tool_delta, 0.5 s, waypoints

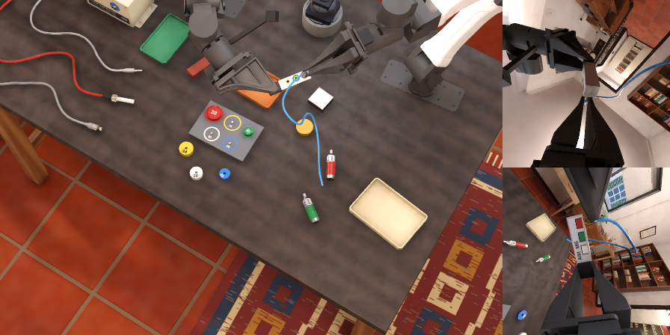R 27 1489 846, 61 27 -75, -1 -94 -35, 21. L 100 1458 864, -86 -10 -51, 46 30 -84, 8. Camera 1799, -1 91 41, 100 1 0

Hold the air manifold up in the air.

R498500505500510501490 L500500500509499497492
